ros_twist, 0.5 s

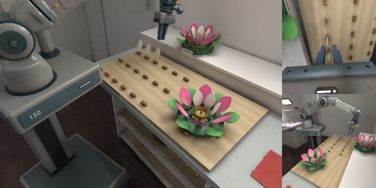R 201 612 164, -3 -23 -97, -22 -95 23, 18. Base. Camera 689 -186 549, -48 61 -63, 79 61 -2

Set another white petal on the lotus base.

twist: {linear: {x: -0.017, y: -0.005, z: -0.058}, angular: {x: 0.00, y: 0.00, z: 0.00}}
gripper: {position: 0.018}
cmd_vel: {linear: {x: 0.000, y: 0.000}, angular: {z: 0.000}}
